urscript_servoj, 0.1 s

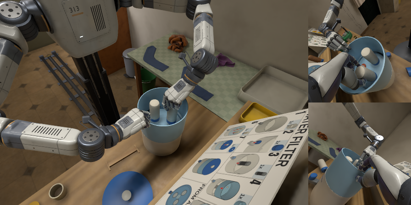R joints 57 46 -75 89 142 -47 -86, 514 -64 267, 0 57 -82, 0 82 57, 0, tips 14 38 123, 24 53 125, 5 53 125, -10 43 56, -22 42 51. L joints 85 35 -101 84 122 -58 -69, 531 79 255, 1 0 -100, 26 97 0, 26, tips 15 -18 124, 15 -73 125, 7 -45 63, -10 -43 56, -22 -42 51. Torso joints 857. Base. Camera 803 -268 781, -49 44 -75, 68 73 -2
servoj([1.0029, 0.8088, -1.3118, 1.5597, 2.4732, -0.8250, -1.5013]) # right
rq_move(254) # right
set_thumb([0.014, 0.038, 0.123]) # right
set_index([0.024, 0.053, 0.125]) # right
set_middle([0.005, 0.053, 0.125]) # right
set_ring([-0.010, 0.043, 0.056]) # right
set_little([-0.022, 0.042, 0.051]) # right
servoj([1.4828, 0.6052, -1.7573, 1.4742, 2.1318, -1.0090, -1.2030]) # left
rq_move(187) # left
set_thumb([0.015, -0.018, 0.124]) # left
set_index([0.015, -0.073, 0.125]) # left
set_middle([0.007, -0.045, 0.063]) # left
set_ring([-0.010, -0.043, 0.056]) # left
set_little([-0.022, -0.042, 0.051]) # left
set_torso([0.857])
set_base([0.000, 0.000, 0.0000])

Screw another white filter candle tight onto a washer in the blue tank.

servoj([0.9893, 0.8031, -1.3068, 1.5489, 2.4792, -0.8281, -1.5207]) # right
rq_move(255) # right
set_thumb([0.015, 0.055, 0.117]) # right
set_index([0.021, 0.044, 0.122]) # right
set_middle([0.005, 0.044, 0.120]) # right
set_ring([-0.010, 0.042, 0.056]) # right
set_little([-0.021, 0.042, 0.051]) # right
servoj([1.4435, 0.4643, -1.7052, 1.2635, 2.1727, -1.3411, -1.6250]) # left
rq_move(226) # left
set_thumb([0.016, -0.036, 0.121]) # left
set_index([0.017, -0.056, 0.121]) # left
set_little([-0.021, -0.042, 0.051]) # left
set_torso([0.862])
set_base([0.000, 0.000, 0.0002])
